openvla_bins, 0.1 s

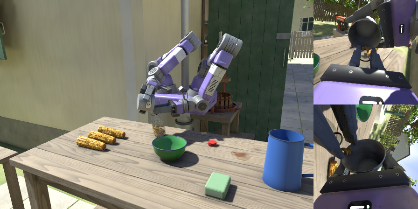R -56 2 1050, -25 69 -68, 23 -65 -73, 81. L -7 24 1091, -98 13 -16, -19 -25 95, 29. Camera 1252, -4 -96 -27

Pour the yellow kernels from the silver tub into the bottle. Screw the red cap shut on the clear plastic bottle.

127 129 129 148 130 131 195 128 128 128 128 128 128 67
